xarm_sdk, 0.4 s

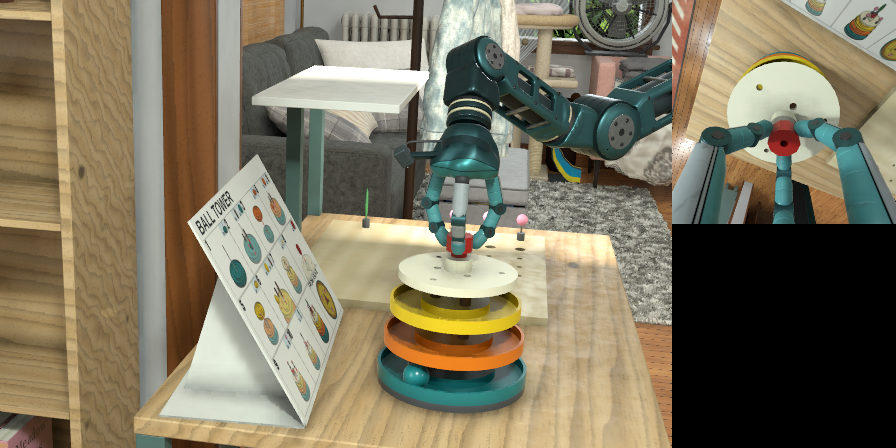R 509 435 211, 0 0 -100, 0 -100 0, 29, tips 0 -23 152, 19 11 152, -20 12 152. Base. Camera 431 1729 585, 18 -95 -27, -98 -20 3
arm.set_servo_cartesian([508.8, 435.0, 211.5, 179.7, -0.2, -0.1])
arm.set_gripper_position(169)
arm.move_thumb(0.0, -23.2, 151.6)
arm.move_index(19.4, 11.2, 151.8)
arm.move_middle(-20.2, 11.7, 151.8)
base.move(0.0, 0.0, 0.0)

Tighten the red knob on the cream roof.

arm.set_servo_cartesian([509.1, 435.4, 212.1, 180.0, -0.2, -15.8])
arm.set_gripper_position(188)
arm.move_thumb(0.0, -24.4, 151.7)
arm.move_index(20.5, 11.8, 151.9)
arm.move_middle(-21.4, 12.3, 151.9)
